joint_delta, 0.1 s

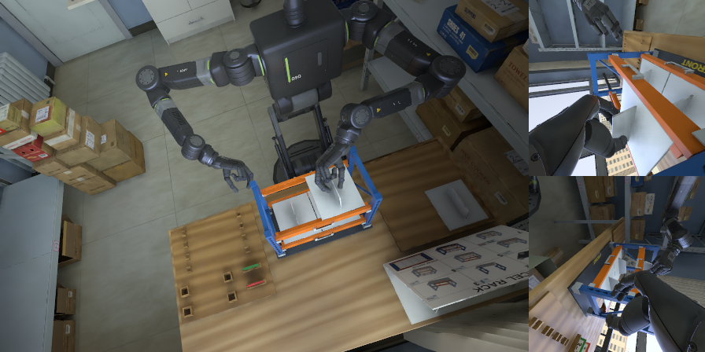R joints 91 110 -108 127 131 -30 -125, 340 -363 174, 77 0 -64, 0 100 0, 32, tips 15 23 124, 24 70 126, 6 70 125, -10 40 66, -21 39 59. L joints 81 25 -82 111 43 -50 -14, 488 -76 249, 77 -8 -64, 9 100 -1, 24, tips 15 -28 124, 24 -66 125, 6 -67 125, -10 -39 64, -21 -39 59. Torso joints 366. Base. Camera 811 -237 1069, -47 -4 -88, 28 94 -19

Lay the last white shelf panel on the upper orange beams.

Rt500500500i500500500r500500500l500500499 L502501501504502496502501t500500500i500500500m500500500r500499501l500500500 B500500500
